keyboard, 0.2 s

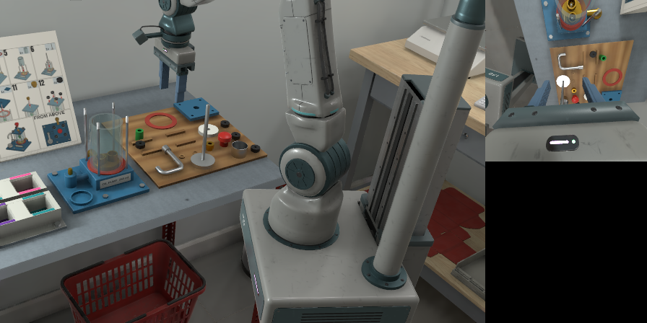R -93 666 1291, -1 100 0, -58 -1 82, 64. Base. Camera 1750, 6 55 83, 99 -12 0

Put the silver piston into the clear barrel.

> d43 f3 w19 x40
